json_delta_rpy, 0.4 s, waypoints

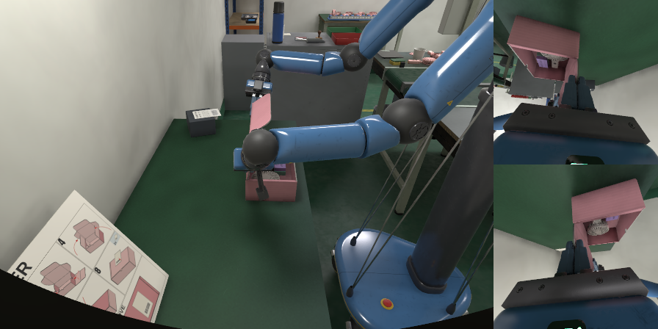R 632 -160 161, 16 70 -70, -99 15 -7, 6. L 631 184 162, 15 -70 -70, 99 14 6, 6. Base. Camera 591 887 648, 5 -83 -56, -100 -6 -1

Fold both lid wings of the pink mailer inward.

{"right": {"position": {"x": -35.5, "y": 14.9, "z": -8.5}, "rotation": {"roll": 4.7, "pitch": -3.1, "yaw": -32.2}, "grip": 0.00}, "left": {"position": {"x": -35.7, "y": -15.3, "z": -9.4}, "rotation": {"roll": -4.4, "pitch": -3.4, "yaw": 32.0}, "grip": 0.00}}
